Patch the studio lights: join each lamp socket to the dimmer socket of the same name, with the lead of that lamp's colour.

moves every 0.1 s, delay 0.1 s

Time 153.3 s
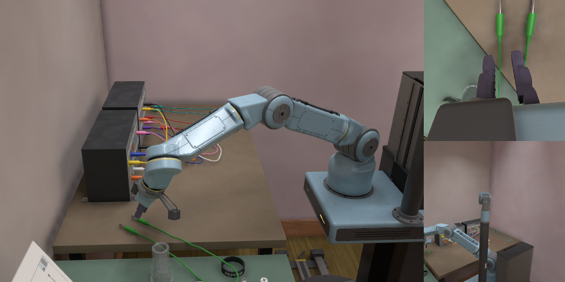C525 R450671490461591517539500592019e539604520

hold
hold
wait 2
R500500501
hold
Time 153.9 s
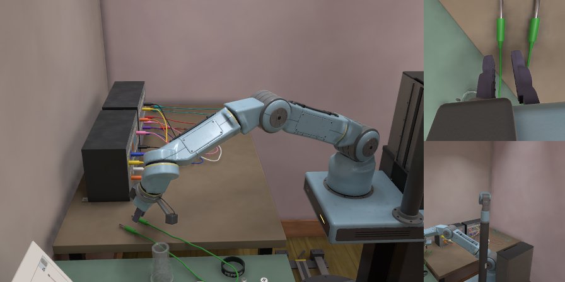C525 R449674491461590517539500592019e538606520

hold
hold
R496509502500501500500
R491518504500503500500
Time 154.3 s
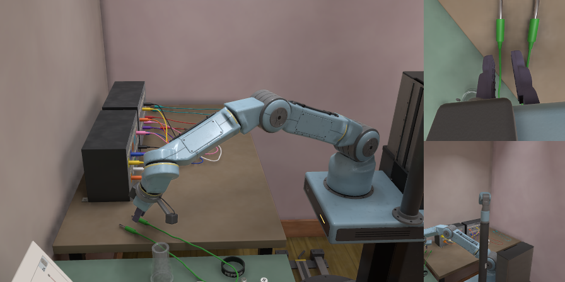C525 R448674491461590517539500592019e538606520

R488525505
R488525505
R490522504
R493516503500500501480
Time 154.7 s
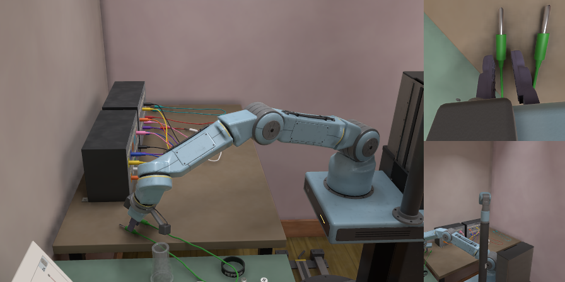C525 R443685493461590518541500591019e534615519

R497508502
R500503503
hold
hold
